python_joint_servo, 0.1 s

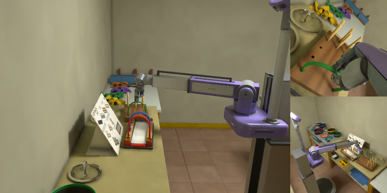R joints 23 90 226 -34 -74 68, 725 -384 1005, 0 0 -100, 7 -100 0, 7, tips 15 37 122, 24 59 122, 6 58 123, -9 31 76, -18 32 68. Torso joints 707. Base. Camera 713 1623 1659, -2 -96 -29, -100 2 2
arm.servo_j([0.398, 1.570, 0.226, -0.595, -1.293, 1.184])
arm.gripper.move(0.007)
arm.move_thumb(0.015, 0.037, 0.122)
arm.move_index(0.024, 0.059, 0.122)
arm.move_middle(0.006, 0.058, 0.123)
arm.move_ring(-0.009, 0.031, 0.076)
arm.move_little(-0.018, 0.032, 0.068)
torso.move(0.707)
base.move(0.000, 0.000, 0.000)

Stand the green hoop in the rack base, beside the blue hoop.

arm.servo_j([0.398, 1.575, 0.226, -0.594, -1.297, 1.181])
arm.gripper.move(0.000)
arm.move_thumb(0.017, 0.051, 0.116)
arm.move_index(0.022, 0.053, 0.120)
arm.move_middle(0.006, 0.049, 0.119)
arm.move_ring(-0.009, 0.030, 0.073)
arm.move_little(-0.016, 0.031, 0.065)
